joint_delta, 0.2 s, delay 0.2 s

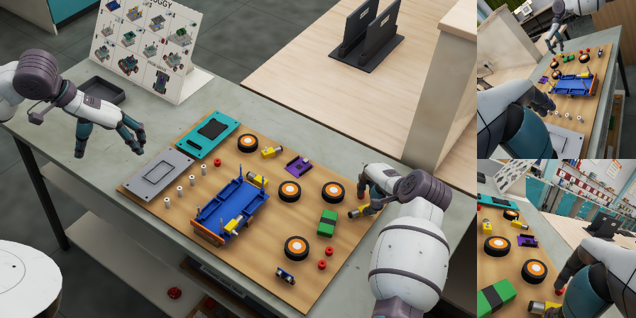R joints 120 40 -64 61 103 -65 -30, 994 -265 836, 1 21 -98, 70 70 16, 18, tips 21 31 153, 23 85 155, 8 54 93. L joints 130 71 -61 121 100 -78 8, 638 261 985, 0 1 -100, -71 70 0, 119, tips 21 14 152, 30 -130 154, 6 -130 154. Torso joints 197. Base. Camera 111 -545 1905, 54 42 -72, 61 -79 0

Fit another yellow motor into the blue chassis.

R528472470467486449392499t500501500i500500500m500500500 L501500500500500500500500 B500500500
